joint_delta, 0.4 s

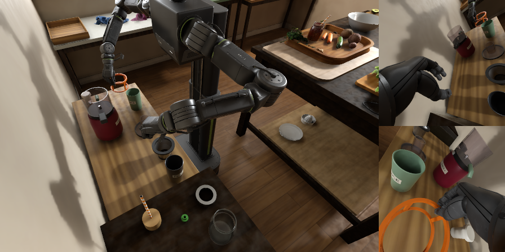R joints 52 82 -96 110 101 -23 -52, 356 -312 141, -1 -3 -100, 50 87 -3, 0, tips 15 34 104, 18 46 105, 6 42 104, -9 36 47, -18 35 43. L joints 124 108 -121 112 117 -66 -55, 372 398 364, 8 -13 -99, -57 81 -15, 30, tips 12 -18 104, 20 -61 105, 5 -60 105, -8 -34 56, -18 -33 50. Torso joints 836. Base. Camera 501 835 887, -35 -58 -73, -86 51 0

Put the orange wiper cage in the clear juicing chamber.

R564514545582416412659500t498529484i498483492m498488493r500500500l500500500 L500500500500500500500499t500501500i500500500m500501500l500500500 B500500500
